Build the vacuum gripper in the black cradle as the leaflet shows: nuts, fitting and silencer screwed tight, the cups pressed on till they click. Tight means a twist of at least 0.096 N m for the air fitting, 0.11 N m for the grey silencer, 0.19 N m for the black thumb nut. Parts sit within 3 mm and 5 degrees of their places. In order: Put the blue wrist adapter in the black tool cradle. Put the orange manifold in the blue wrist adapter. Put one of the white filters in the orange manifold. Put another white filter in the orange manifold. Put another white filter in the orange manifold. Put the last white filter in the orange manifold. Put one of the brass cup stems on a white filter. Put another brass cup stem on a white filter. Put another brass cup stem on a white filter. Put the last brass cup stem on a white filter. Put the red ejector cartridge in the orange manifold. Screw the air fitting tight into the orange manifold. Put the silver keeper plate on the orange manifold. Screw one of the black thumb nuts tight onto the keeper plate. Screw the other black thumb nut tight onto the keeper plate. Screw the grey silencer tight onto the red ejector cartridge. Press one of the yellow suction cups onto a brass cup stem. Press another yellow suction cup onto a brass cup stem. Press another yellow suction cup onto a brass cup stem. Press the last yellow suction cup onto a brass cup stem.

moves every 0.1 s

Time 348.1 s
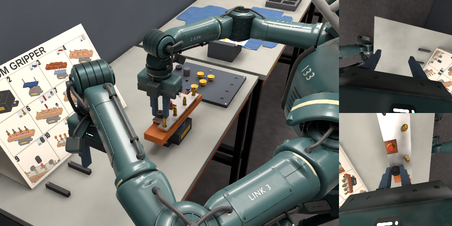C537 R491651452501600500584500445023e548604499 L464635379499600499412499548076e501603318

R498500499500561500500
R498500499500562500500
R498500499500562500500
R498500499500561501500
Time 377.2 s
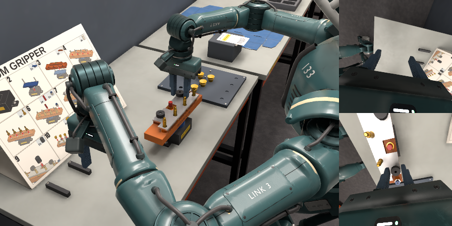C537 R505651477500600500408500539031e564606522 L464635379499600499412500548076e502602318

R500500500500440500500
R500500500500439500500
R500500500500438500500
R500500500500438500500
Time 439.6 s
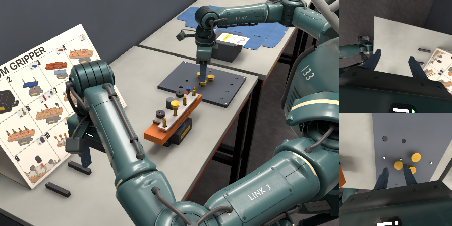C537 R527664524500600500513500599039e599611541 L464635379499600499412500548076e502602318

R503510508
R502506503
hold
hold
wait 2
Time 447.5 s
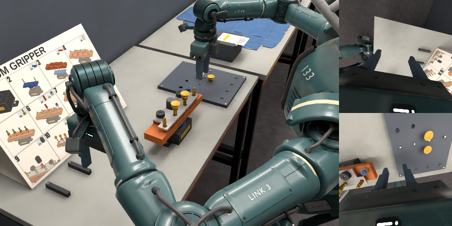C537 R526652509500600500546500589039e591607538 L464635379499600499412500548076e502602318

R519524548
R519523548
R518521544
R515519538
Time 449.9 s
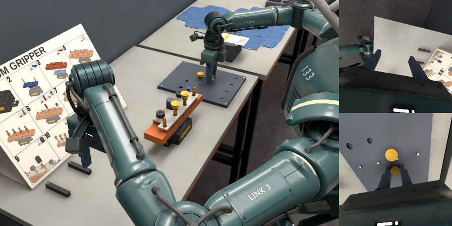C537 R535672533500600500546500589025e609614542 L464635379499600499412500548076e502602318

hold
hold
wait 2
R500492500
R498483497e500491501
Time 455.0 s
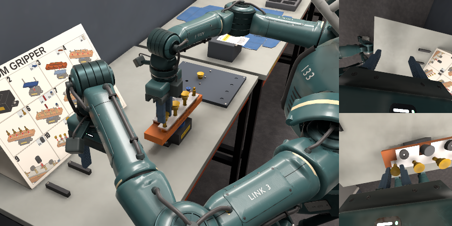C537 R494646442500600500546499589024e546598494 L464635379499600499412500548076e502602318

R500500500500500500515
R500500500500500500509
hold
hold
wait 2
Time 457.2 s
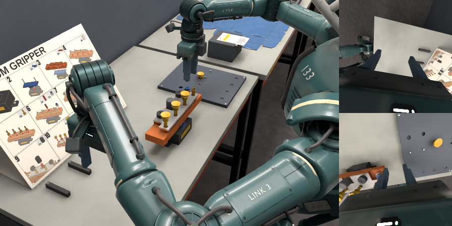C537 R515650504500600500546500589039e581603534 L464635379499600499412500548076e502602318

R515520548
R515520548
R516520548
R516519547
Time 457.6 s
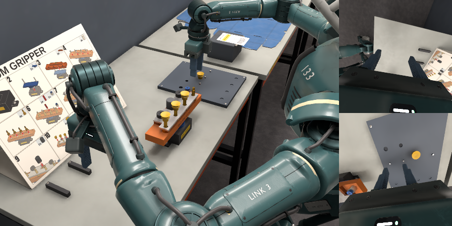C537 R522659524500600500546500589039e593607539 L464635379499600499412500548076e502602318

R514518543
R512516537
R508513525
R504510513
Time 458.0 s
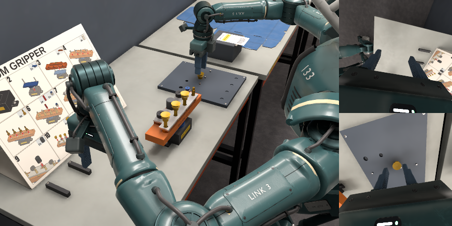C537 R526665538500600500546500589039e600609541 L464635379499600499412500548076e502602318

R501506504
R501502501
R500500500e498497500
Re498497500
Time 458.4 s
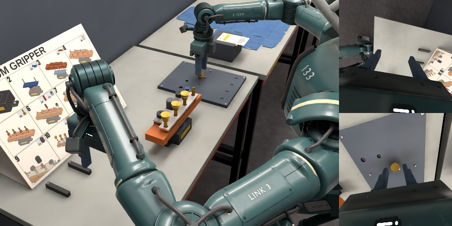C537 R526666538500600500546500589039e601609541 L464635379499600499412500548076e502602318

hold
hold
hold
R500506500
R499512500
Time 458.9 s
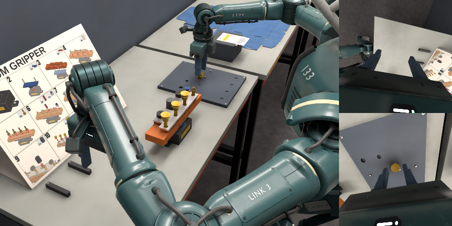C537 R526667538500600500546500589039e601609541 L464635379499600499412500548076e502602318

R500515500
R500512500
R500507500
hold
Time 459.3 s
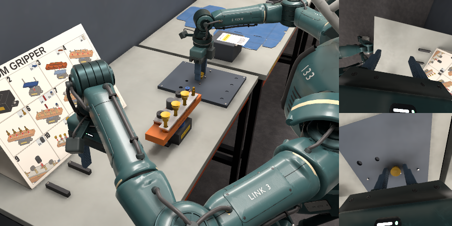C537 R526672538500600500546500589039e600611541 L464635379499600499412500548076e502602318

hold
R500500500500500500461
hold
hold
hold
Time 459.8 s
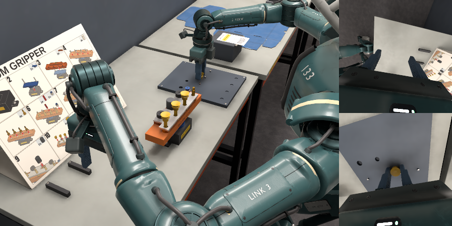C537 R526672538500600500546500589025e600611541 L464635379499600499412500548076e502602318

hold
hold
R500491499
R500482496
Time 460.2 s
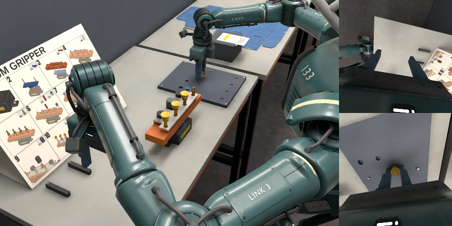C537 R526669538500600500546500589024e600611541 L464635379499600499412500548076e502602318

R497476484
R495476469
R492475456
R491475450
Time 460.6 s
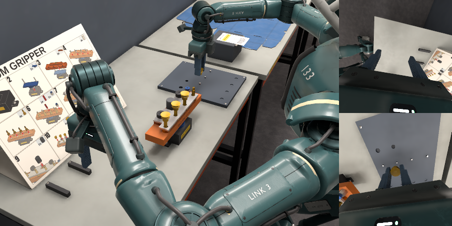C537 R524659524500600500546500589024e597608540 L464635379499600499412500548076e502602318

R491476448
R491477447e474489492
R491476447e472488489
R491476448e471487487
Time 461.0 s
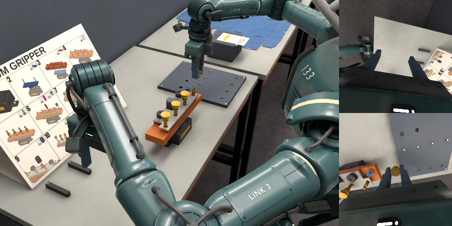C537 R520649502500600500546500589024e587603537 L464635379499600499412500548076e502602318

R491477449
R492478450
R493483457
R495489468
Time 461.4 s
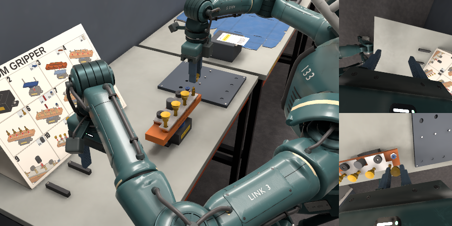C537 R516641483500600500546500589024e574599530 L464635379499600499412500548076e502602318

R497499481
R498506491
R499507497
hold
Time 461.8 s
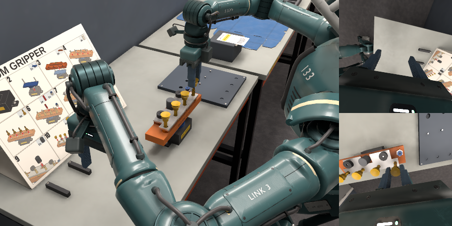C537 R516642479500600500546500589024e571599527 L464635379499600499412500548076e502602318

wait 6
R500501500
R499503500
R499505500
R500506500
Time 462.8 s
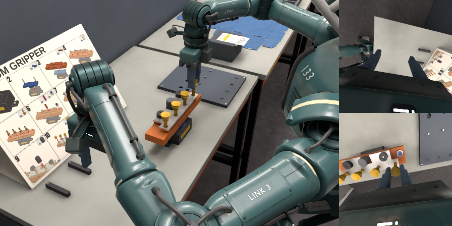C537 R515643479500600500546500589024e571600527 L464635379499600499412500548076e502602318

R500506500
R500505500
R500505500
R500504500
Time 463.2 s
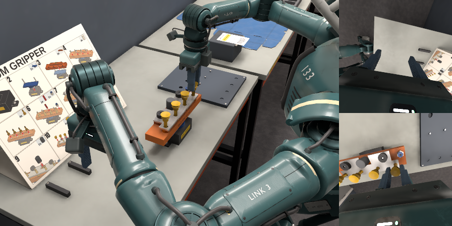C537 R515646479500600500546500589024e571601528 L464635379499600499412500548076e502602318

hold
hold
R500502500
hold
R500500500
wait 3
R500500500500500500515
R500500500500500500509
hold
hold
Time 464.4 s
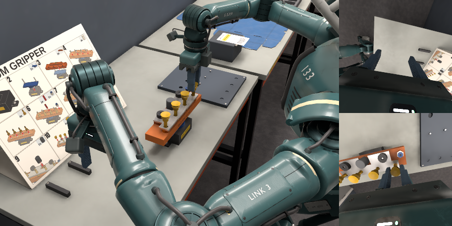C537 R515646479500600500546500589027e571601528 L464635379499600499412500548076e502602318

hold
hold
hold
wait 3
R500493500
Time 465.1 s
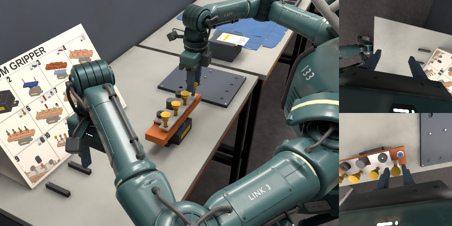C537 R515646479500600500546500589033e571601528 L464635379499600499412500548076e502602318

R501486502
R506481510
R512481521500500500540
R520484534500500500540
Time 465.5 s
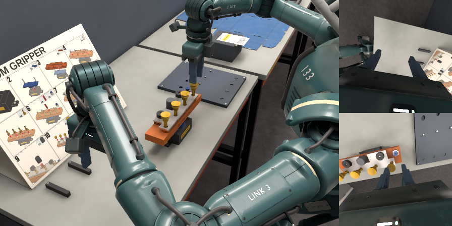C537 R518639483500600500546500589033e575598530 L464635379499600499412500548076e502602318

R525488543500500500540
R528490547500500499540
R528490548500500499540
R528490548500500500540
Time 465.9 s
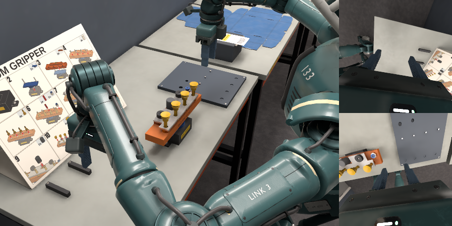C537 R529634502500600500546500589051e592598538 L464635379499600499412500548076e502602318

R527490545500500500540
R524493538501500499540
R518497530501500499540
R510504518500500500532
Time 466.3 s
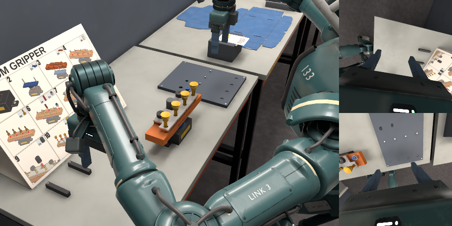C537 R539631518500600500546500589087e606599542 L464635379499600499412500548076e502602318

R504509508e509500501
R501507502
R500502500
hold
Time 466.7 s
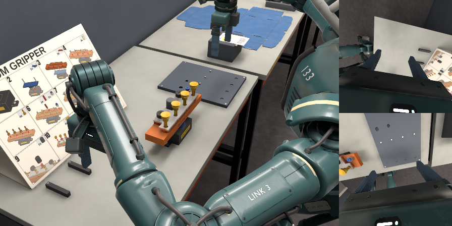C537 R540634520500600500546500589110e609599542 L464635379499600499412500548076e502603318

hold
hold
hold
hold
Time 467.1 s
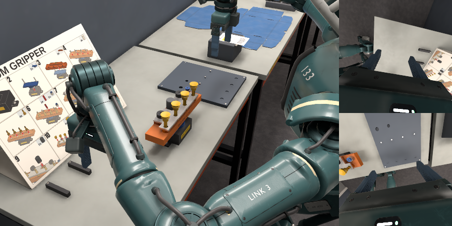C537 R540634520500600500546500589110e609599542 L464635379499600499412500548076e502603318

hold
hold
hold
hold
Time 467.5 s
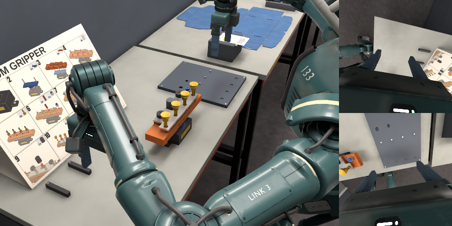C537 R540634520500600500546500589110e609599542 L464635379499600499412500548076e502603318

done
